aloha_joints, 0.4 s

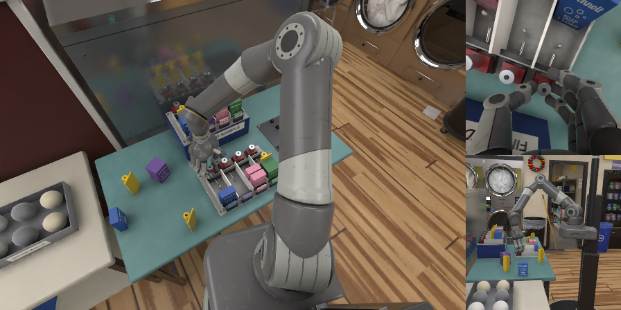R joints 22 49 45 114 -62 56 -87, 489 112 912, -14 -4 -99, -56 82 4, 22, tips 0 -23 175, 30 15 177, 0 22 177, -30 15 177. Torso joints 847. Base. Head -14 56. Camera 5 138 1704, 54 -14 -83, -25 -97 0
[0.386, 0.853, 0.786, 1.996, -1.079, 0.972, -1.515, 0.14, 0.000, -0.023, 0.175, 0.030, 0.015, 0.177, 0.000, 0.022, 0.177, -0.030, 0.015, 0.177, 0.847, 0.000, 0.000, 0.000, -0.252, 0.978]

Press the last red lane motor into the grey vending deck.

[0.391, 0.830, 0.797, 2.006, -1.066, 0.982, -1.521, 0.04, 0.000, -0.009, 0.171, 0.030, 0.013, 0.176, 0.000, 0.013, 0.175, -0.030, 0.012, 0.175, 0.846, 0.000, 0.000, 0.000, -0.252, 0.978]
